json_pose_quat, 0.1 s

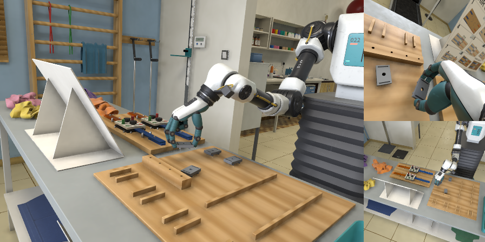R 638 -230 63, 0 0 -100, 88 -48 0, 45, tips 15 16 125, 24 76 126, 6 76 125, -10 43 56, -22 42 51. Base. Camera 1134 333 315, -63 -74 -24, -77 64 7
{"arm": {"position": [0.638, -0.230, 0.063], "rotation": [0.000, -0.860, -0.511, 0.002], "gripper": 0.045, "thumb": [0.015, 0.016, 0.125], "index": [0.024, 0.076, 0.126], "middle": [0.006, 0.076, 0.125], "ring": [-0.010, 0.043, 0.056], "little": [-0.022, 0.042, 0.051]}, "base": [0.000, 0.000, 0.000]}

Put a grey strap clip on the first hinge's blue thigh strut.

{"arm": {"position": [0.638, -0.264, 0.075], "rotation": [-0.001, -0.833, -0.553, 0.002], "gripper": 0.030, "thumb": [0.016, 0.031, 0.122], "index": [0.023, 0.068, 0.124], "middle": [0.006, 0.069, 0.123], "little": [-0.021, 0.042, 0.051]}}
